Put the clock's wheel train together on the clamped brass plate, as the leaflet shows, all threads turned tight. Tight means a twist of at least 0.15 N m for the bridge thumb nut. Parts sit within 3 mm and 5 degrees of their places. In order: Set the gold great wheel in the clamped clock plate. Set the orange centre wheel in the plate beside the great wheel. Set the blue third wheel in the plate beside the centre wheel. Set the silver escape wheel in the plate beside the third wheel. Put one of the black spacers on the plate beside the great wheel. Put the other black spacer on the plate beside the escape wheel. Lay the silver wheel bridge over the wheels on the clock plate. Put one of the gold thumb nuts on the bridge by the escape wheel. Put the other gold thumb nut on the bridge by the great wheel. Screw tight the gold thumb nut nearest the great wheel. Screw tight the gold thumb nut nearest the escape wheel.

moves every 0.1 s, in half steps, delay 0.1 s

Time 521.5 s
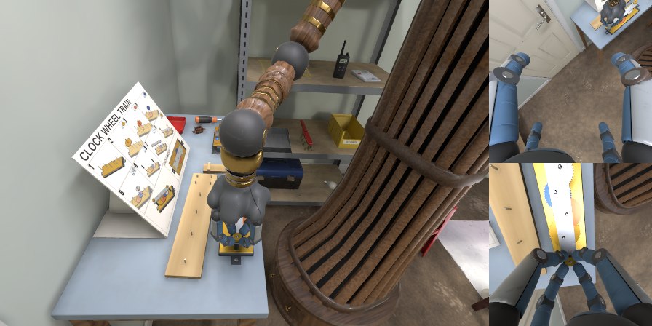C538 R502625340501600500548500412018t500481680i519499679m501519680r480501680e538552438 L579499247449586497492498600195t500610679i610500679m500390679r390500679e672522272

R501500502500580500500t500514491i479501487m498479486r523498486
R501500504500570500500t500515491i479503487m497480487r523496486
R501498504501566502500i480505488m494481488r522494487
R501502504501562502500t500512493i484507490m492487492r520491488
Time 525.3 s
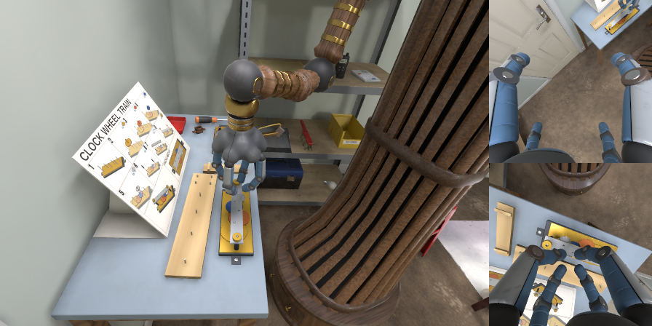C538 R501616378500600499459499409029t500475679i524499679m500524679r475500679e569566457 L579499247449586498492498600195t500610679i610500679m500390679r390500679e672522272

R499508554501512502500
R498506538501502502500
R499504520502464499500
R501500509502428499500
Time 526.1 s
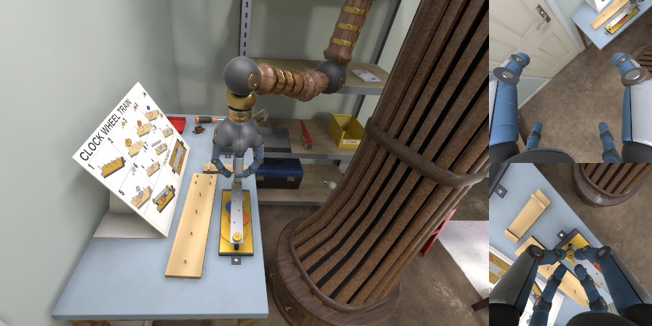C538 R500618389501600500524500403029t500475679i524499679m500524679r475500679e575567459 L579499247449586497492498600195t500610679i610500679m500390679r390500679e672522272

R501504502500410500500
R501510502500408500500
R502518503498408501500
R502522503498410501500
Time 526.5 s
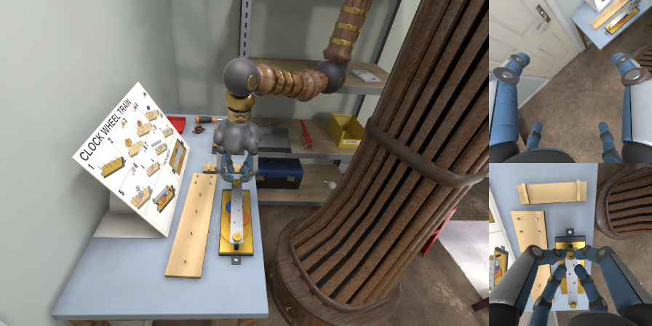C538 R501619389501600500582499442029t500475679i524499679m500524679r475500679e575567459 L579499247449586497492498600195t500610679i610500679m500390679r390500679e672522272

R501522502500410500500
R500518503500408500500
R500512503498408501500
R502508503498410501500
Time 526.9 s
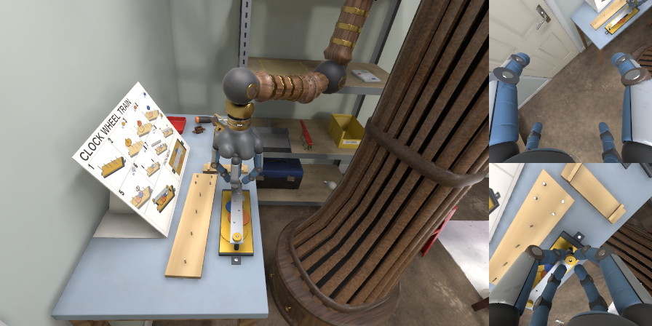C538 R500624389501600500600499510029t500475679i524499679m500524679r475500679e576567459 L579499247449586497492498600195t500610679i610500679m500390679r390500679e672522272

R502504503500424500500
R501502502500460500500
hold
hold
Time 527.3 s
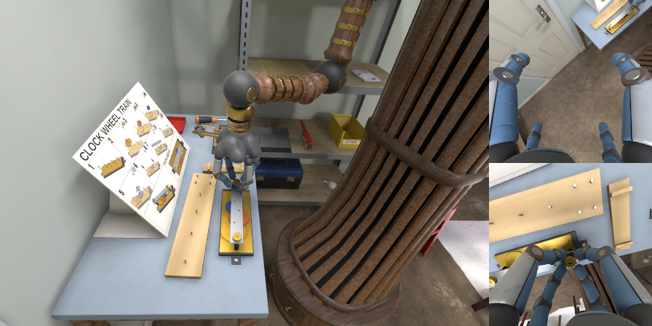C538 R501625389501600501586499551029t500475679i524499679m500524679r475500679e576567459 L579499247449586497492498600195t500610679i610500679m500390679r390500679e672522272

Rt500502500i498501500m500498500r502500500
R502498503498504501500t500505500i495501500m500495500r505500500
R502498503500510500500t500505500i495500500
R501498502500522500500t500505500i494500500m500495500r506500500
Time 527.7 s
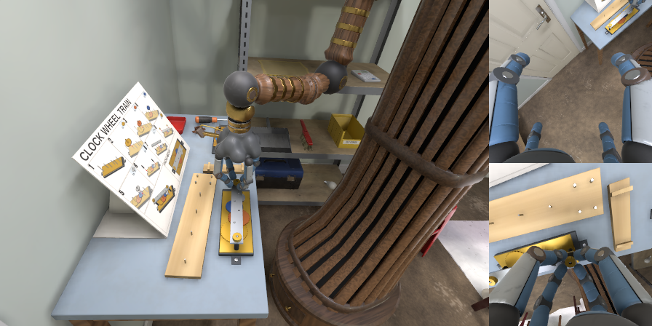C538 R501625389501600500588499548022t500479679i520500679m500521679r479500679e576567459 L579499247449586497492498600195t500610679i610500679m500390679r390500679e672522272

R500498503500550500500t500501500i494500500m500495500r506500500
R500498503500578500500t500502499i498500499m499498499r502500499
R501498502500590500500t500505497i494500496m499494496r506500496
R501500502500590500500t500508496i489500493m499489493r511499493
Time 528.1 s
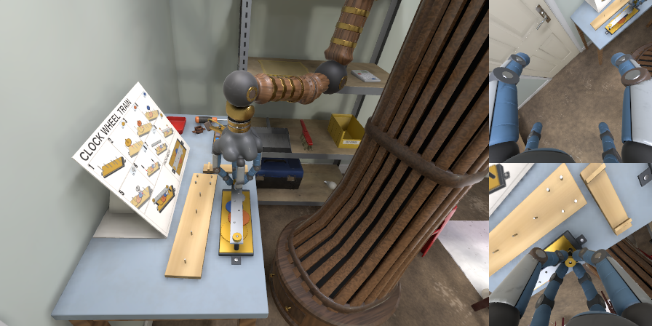C538 R501625389501600500600499497019t500481679i519500680m501519679r480500680e576567459 L579499247449586497492498600195t500610679i610500679m500390679r390500679e672522272

R501500502500590500500t500509496i487500493m499487493r513499493
R500498503500592500500t500508496m499488494
R500498503500592500500
R501498502501590502500
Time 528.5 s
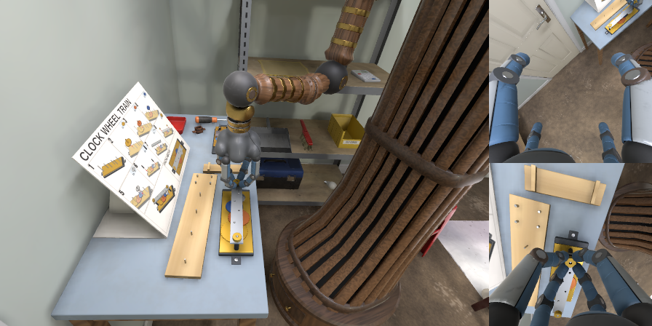C538 R501625389501600500574499433017t500482679i518500679m500519679r481500679e576567459 L579499247449586497492498600195t500610679i610500679m500390679r390500679e672522272

R501498502501590502500
R500498503500590500500
R500496503498590501500
R500496503498592501500
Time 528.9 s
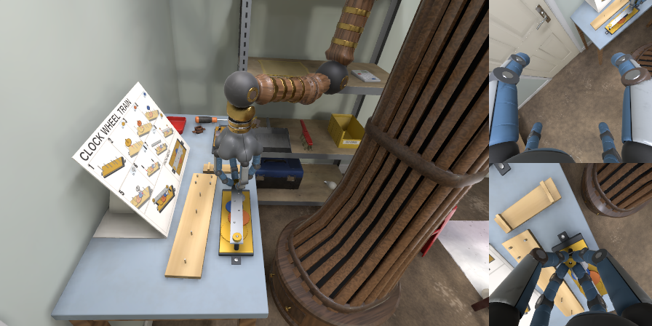C538 R501625389500600500514500401017t500482679i518500679m500519679r481500679e577568459 L579499247449586497492498600195t500610679i610500679m500390679r390500679e672522272

R500498503500592500500
R500498503500590500500
R500496503500590500500
R500496503500592500500
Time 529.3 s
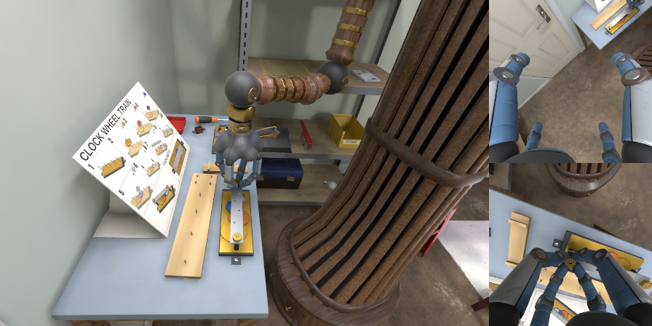C538 R501625389500600500446500416017t500482679i518500679m500519679r481500679e577568459 L579499247449586497492498600195t500610679i610500679m500390679r390500679e672522272

R500498503500592500500
R500498503498590501500
R500496503498590501500
R501496504500590500500
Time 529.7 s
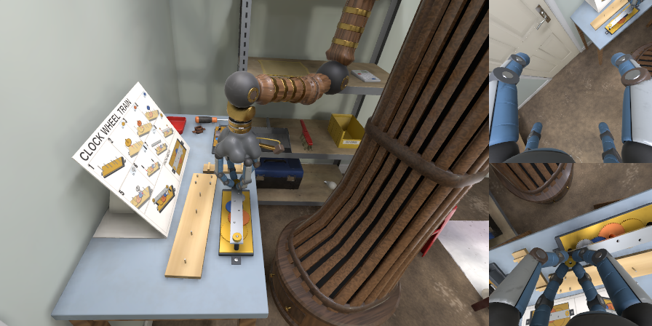C538 R501625388500600500404500471017t500481679i518500679m500518678r481500679e577568459 L579499247449586497492498600195t500610679i610500679m500390679r390500679e672522272

R501498504500590500500
R500498503500592500500
R500496503500592500500
R501496504500590500500
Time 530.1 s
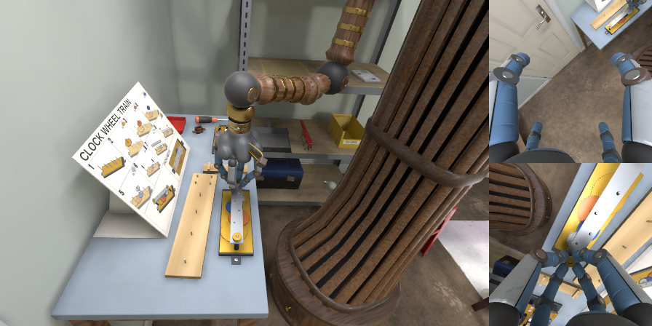C538 R501625389500600500409500541017t500481679i518500679m500518678r481500679e577567459 L579499247449586497492498600195t500610679i610500679m500390679r390500679e672522272

R502498503500590500500
R501498502500590500500i488501493m500490494r511500494
R501496502501590502500
R502496503501590502500
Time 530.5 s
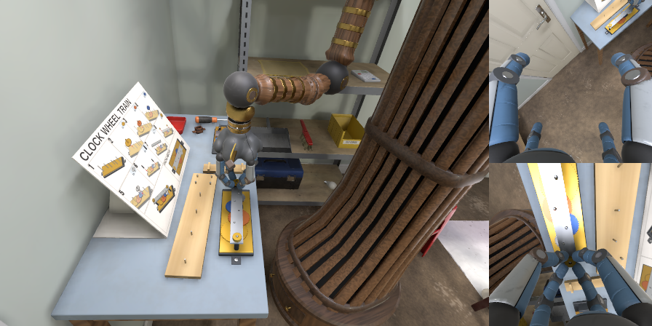C538 R501625389500600501456499590017t500481679i518500679m500518678r481500679e577567458 L579499247449586497492498600195t500610679i610500679m500390679r390500679e672522272

R501496504498592501500
R501496502498592501500
R501496502500590500500
R501496504500588500500
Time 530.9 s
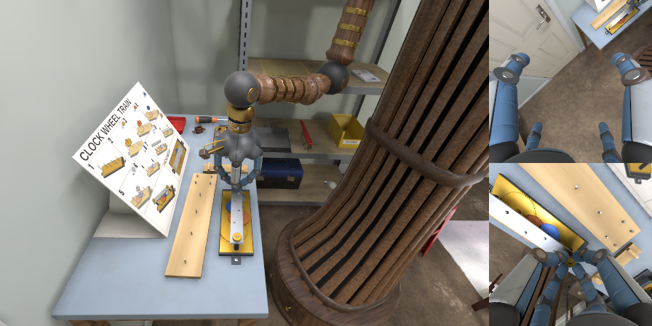C538 R501625389500600500525500597017t500481679i518500679m500519678r481500679e577567458 L579499247449586497492498600195t500610679i610500679m500390679r390500679e672522272

R502496503500560500500
R501496502
hold
hold
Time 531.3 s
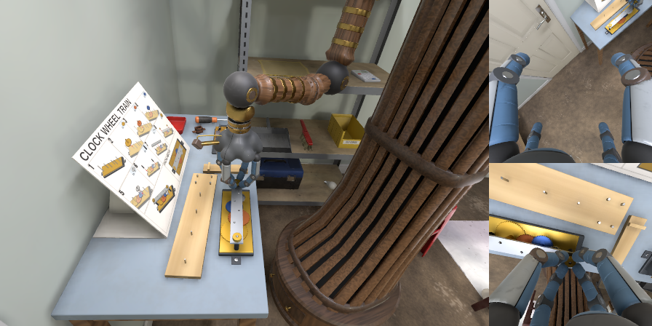C538 R501625389500600500550500587017t500481679i518500678m500519678r481500679e577567458 L579499247449586497492498600195t500610679i610500679m500390679r390500679e672522272

R501496502500500500500
Rt500507496i490500495m500491495r510499494
Rt500503499i496500498m500496498r504500498
R502496503500498500500t500499500i501500500m500501500r499500500
R502496503500490500500r499500500
R501498502500482500500t500498500i501500500m500501500r498500500
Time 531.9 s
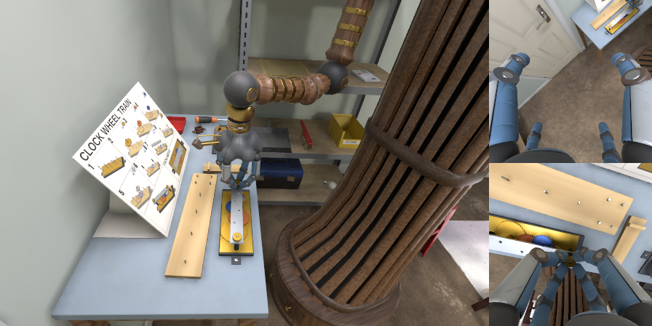C538 R501625389500600501547499588020t500480679i520500679m500520679r479500679e577567458 L579499247449586497492498600195t500610679i610500679m500390679r390500679e672522272

R501498502500456500500t500498500i502500500m500502500r498500500
R502498503500426500500t500496500i504500500m500504500r496500500
R501498504498412501500
R500498503498410501500m500502500
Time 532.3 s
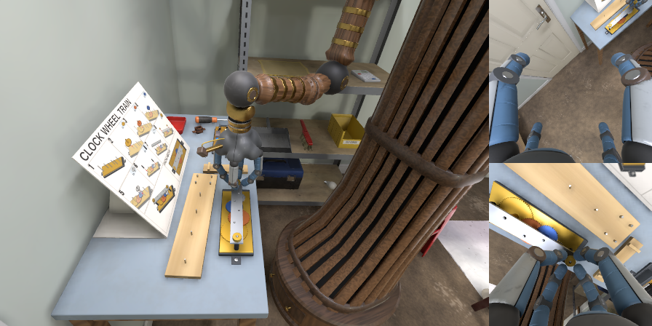C538 R501625389500600500499500600027t500476679i523500679m500523679r476500679e577567458 L579499247449586497492498600195t500610679i610500679m500390679r390500679e672522272

R501498502500410500500i502500500m500501500
R501498502500410500500
R501498504500408500500
R501498504500408500500
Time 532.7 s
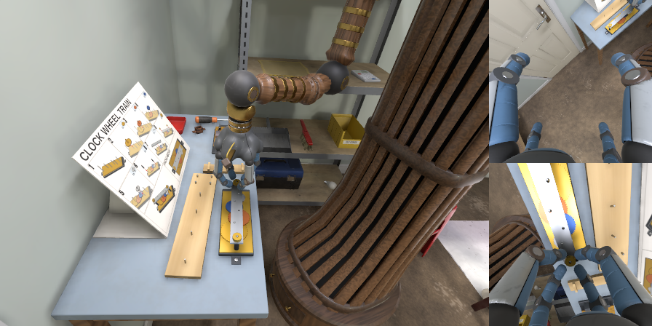C538 R501625389500600500434499575029t500476679i525500679m500524679r475500679e577568459 L579499247449586497492498600195t500610679i610500679m500390679r390500679e672522272

R501500502500410500500
R501500502500410500500
R501500502500410500500
R501498502500410500500
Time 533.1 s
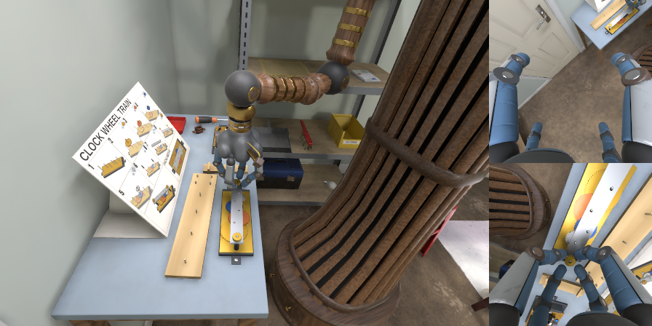C538 R501625389499600500401499515029t500476679i525500679m500524679r475500679e577568459 L579499247449586497492498600195t500610679i610500679m500390679r390500679e672522272

R502498503500410500500
R502498503500410500500
R501500502500410500500
R501500502500408500500
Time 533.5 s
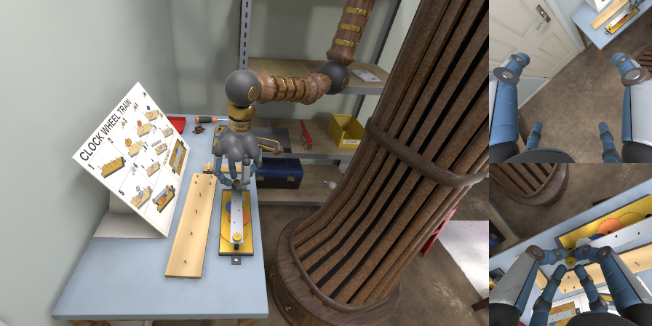C538 R501625389500600500415499448029t500476679i525500679m500524679r475500679e578568459 L579499247449586497492498600195t500610679i610500679m500390679r390500679e672522272

R501500502500408500500
R501498502500410500500
R500498503500410500500
R500498503500410500500
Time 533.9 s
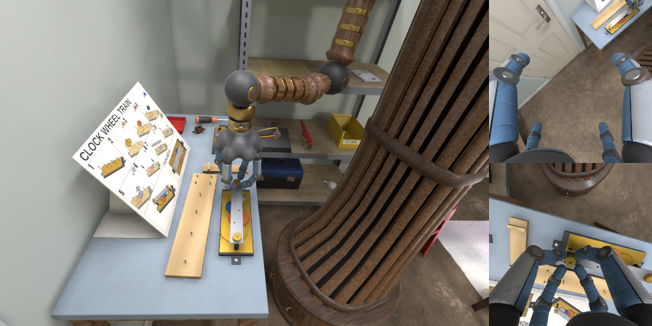C538 R501625389500600500470500405029t500476679i525500679m500524679r475500679e577568459 L579499247449586497492498600195t500610679i610500679m500390679r390500679e672522272

R502500503500410500500
R502500503500410500500
R501498502500410500500
R500498503500410500500
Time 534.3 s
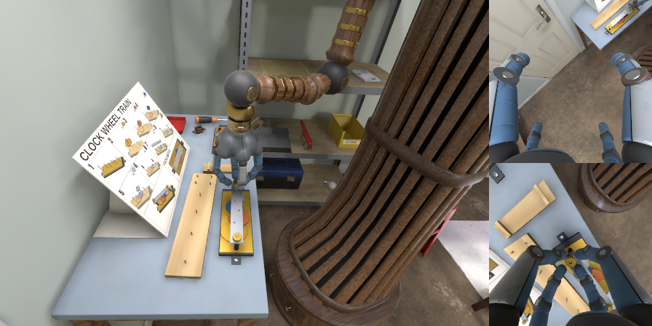C538 R501625389500600500538500408029t500476679i525500679m500524679r475500679e577567459 L579499247449586497492498600195t500610679i610500679m500390679r390500679e672522272

R500500503500410500500
R501500502498408501500
R501498502498408501500
R502498503500410500500
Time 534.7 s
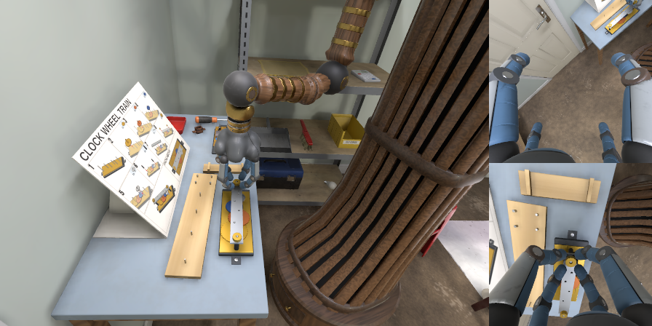C538 R501625389500600500589499455029t500476679i525500679m500524679r475500679e577567459 L579499247449586497492498600195t500610679i610500679m500390679r390500679e672522272

R502500503500410500500
R501500502500410500500
R501500502500410500500
R501500502498410501500
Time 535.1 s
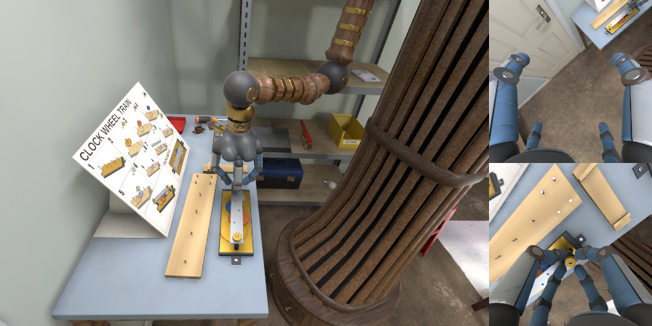C538 R501625389501600501597499523029t500476679i525500679m500524679r475500679e576567459 L579499247449586497492498600195t500610679i610500679m500390679r390500679e672522272

R501500502498434501500
R501500504500472500500
hold
hold
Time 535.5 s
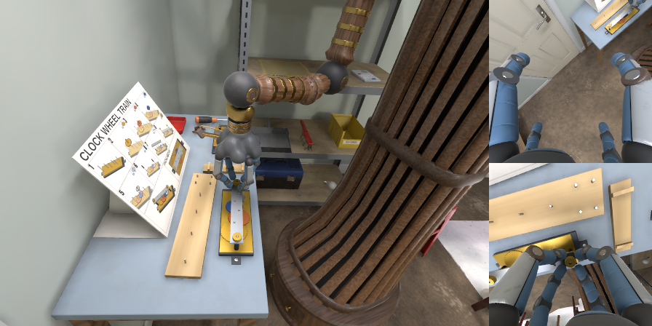C538 R501625389501600500586499551029t500476679i525500679m500524679r475500679e577567459 L579499247449586497492498600195t500610679i610500679m500390679r390500679e672522272

R501498502t500501500i499500500r501500500
Rt500506500i495500500m500496500r506500500
R501498502500504500500
R501498502500510500500t500506500i494500500m500495500r506500500
R501498502500522500500t500501500i494500500m500495500r506500500
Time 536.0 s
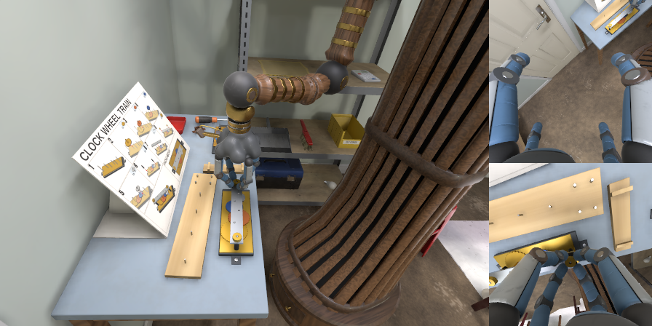C538 R501625388501600501588499548020t500481680i520500679m500521679r480500680e576567459 L579499247449586497492498600195t500610679i610500679m500390679r390500679e672522272

R501498502500550500500i499500499m500498500r501500499
R502500503500578500500t500505497i495500496m500496497r506500496
R502500503498590501500t500509496i490500494m499492495r510500494
R501498502500590500500t500511495i487500494m499489494r514500493
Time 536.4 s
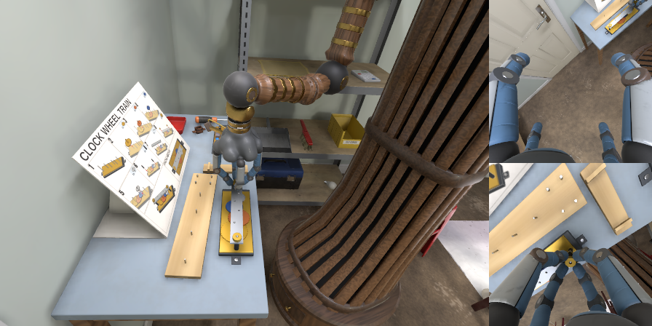C538 R501625389500600500600500497018t500481679i519500679m500519678r481500679e577568459 L579499247449586497492498600195t500610679i610500679m500390679r390500679e672522272

R501498502500590500500i488500494r513499493
R501498502500590500500t500509495
R501498502500592500500m500489494
R501498502500592500500
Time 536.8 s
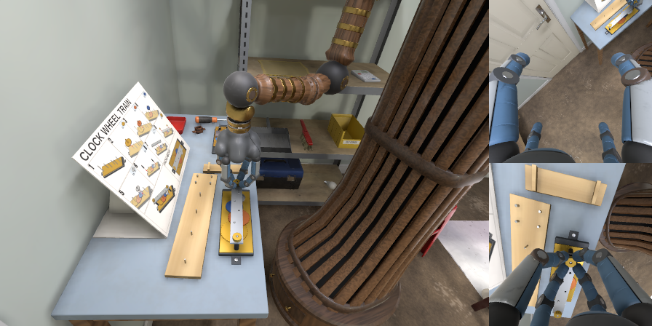C538 R501625389500600500574500433017t500482679i519500679m500519678r482500679e577567459 L579499247449586497492498600195t500610679i610500679m500390679r390500679e672522272

R501498502500590500500
R501498502500590500500
R501498502500590500500
R501498502500590500500
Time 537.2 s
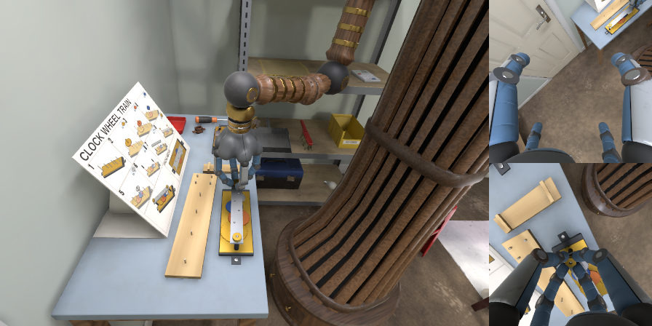C538 R501625389500600500513500401017t500482679i519500679m500519678r482500679e577568458 L579499247449586497492498600195t500610679i610500679m500390679r390500679e672522272

R501498502500592500500
R501498502500592500500
R501498502498590501500
R501496502498590501500
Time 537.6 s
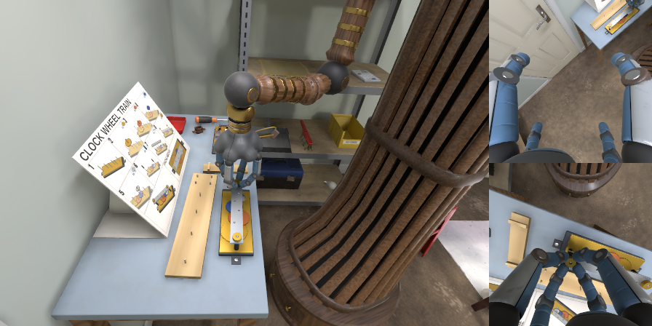C538 R501625389500600500446500416017t500482679i519500679m500519678r482500679e578568458 L579499247449586497492498600195t500610679i610500679m500390679r390500679e672522272

R501496502500590500500
R501498502500590500500
R500498503500592500500
R500496503500592500500
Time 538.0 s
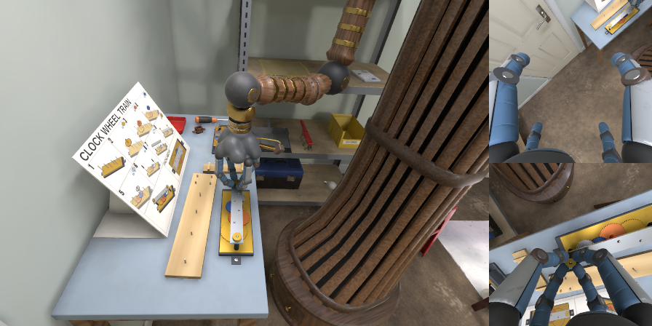C538 R501625389500600500404500471017t500482679i519500679m500519678r482500679e578568458 L579499247449586497492498600195t500610679i610500679m500390679r390500679e672522272

R500496503498590501500
R500498503498590501500
R500496503500590500500
R500496503500590500500
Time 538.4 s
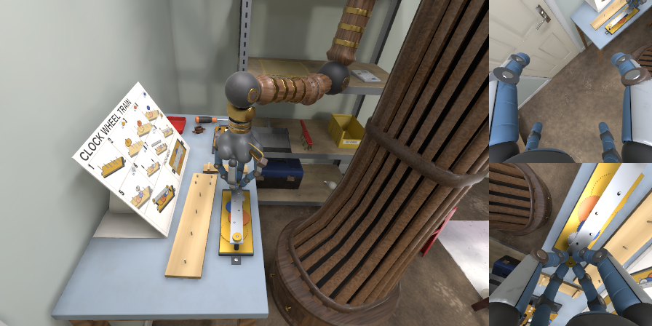C538 R501625389500600500408500540017t500482679i519500679m500519678r482500679e577568458 L579499247449586497492498600195t500610679i610500679m500390679r390500679e672522272

R500498503500592500500
R500496503500592500500
R500496503501590502500
R500496503501590502500
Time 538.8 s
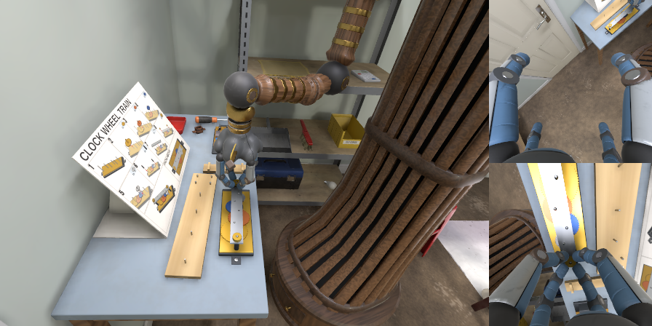C538 R501625388500600501456499590017t500482679i518500679m500519678r481500679e577567458 L579499247449586497492498600195t500610679i610500679m500390679r390500679e672522272

R500496503498592501500
R500496503498592501500
R500496503500590500500
R500496503500588500500
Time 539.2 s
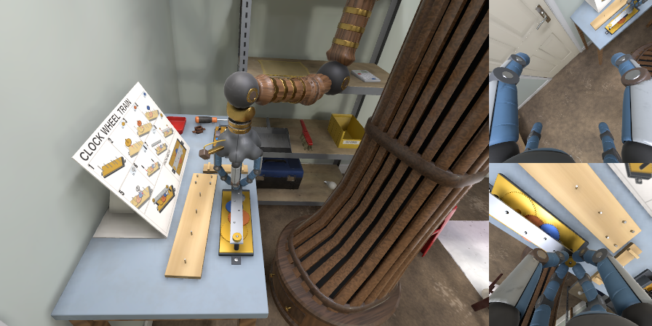C538 R501625388500600500525500597017t500482679i518500679m500519678r481500679e577567458 L579499247449586497492498600195t500610679i610500679m500390679r390500679e672522272

R502496503500560500500
hold
hold
Rt500508496i490500495m499491496r510499495
